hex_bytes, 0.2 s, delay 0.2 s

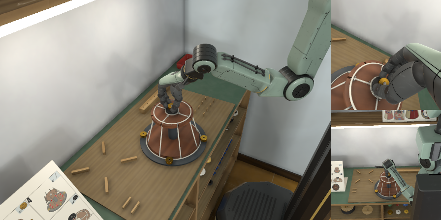R -7 576 731, -2 100 1, -72 -2 70, 21, tips 32 36 148, 30 74 150, 7 79 149, -13 51 67. Base. Camera 779, -3 63 77, 100 5 0

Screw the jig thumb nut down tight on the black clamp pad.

800800800800800800AA27F38128008077EC80E8067F38068017F4835800800800
